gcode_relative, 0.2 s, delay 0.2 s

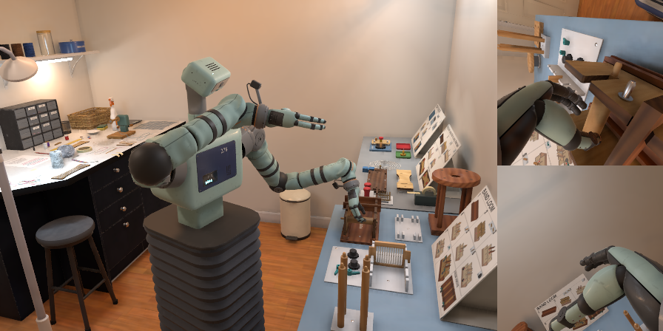R 421 14 582, 31 92 -22, 94 -34 -7, 81, tips 13 -10 103, 18 89 104, 3 90 105. L 386 483 89, 45 31 -84, -32 93 17, 39, tips 13 -13 105, 20 -65 105, 5 -65 105. Base. Camera 948 -880 818, -61 73 -33, 78 62 -6

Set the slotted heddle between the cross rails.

T1 G91 G1 X-0.3 Y0.1 Z0.1
T2 G91 G1 X18.9 Y-19.1 Z13.5 A-0.7 B-1.1 C0.0 S31.7
T2 M100 (thumb) 0.0 -1.8 -0.5
T2 M100 (index) 0.0 -0.5 0.0
T2 M100 (middle) 0.0 -0.5 0.0
